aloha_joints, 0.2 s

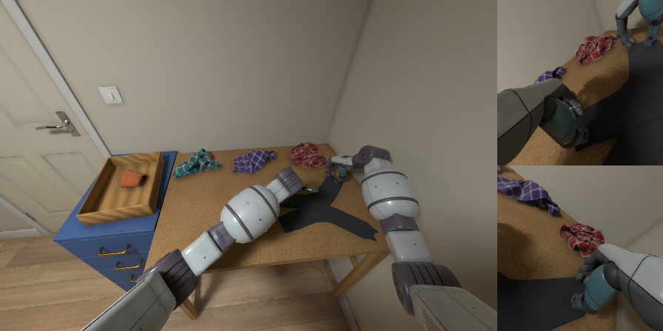R joints 44 29 3 71 39 -68 -24, 802 -513 826, 1 0 -100, 98 18 1, 33, tips 21 32 153, 30 85 154, 6 84 154. L joints 55 -1 -57 82 3 -79 50, 709 -225 823, 2 0 -100, -99 14 -2, 33, tips 21 -31 153, 30 -84 154, 6 -85 154. Torso joints 523. Base. Head -6 41. Camera 166 -8 1505, 75 -8 -66, -10 -99 0
[0.955, -0.012, -0.996, 1.430, 0.045, -1.372, 0.877, 0.28, 0.021, -0.031, 0.153, 0.030, -0.084, 0.154, 0.006, -0.085, 0.154, 0.770, 0.514, 0.058, 1.247, 0.686, -1.179, -0.420, 0.27, 0.021, 0.032, 0.153, 0.030, 0.085, 0.154, 0.006, 0.084, 0.154, 0.523, 0.000, 0.000, 0.000, -0.101, 0.720]

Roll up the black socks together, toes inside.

[0.954, -0.012, -0.996, 1.426, 0.043, -1.368, 0.877, 0.27, 0.022, -0.032, 0.153, 0.030, -0.084, 0.154, 0.006, -0.085, 0.154, 0.771, 0.513, 0.057, 1.242, 0.686, -1.175, -0.422, 0.27, 0.022, 0.031, 0.153, 0.030, 0.085, 0.154, 0.006, 0.084, 0.154, 0.523, 0.000, 0.000, 0.000, -0.102, 0.720]
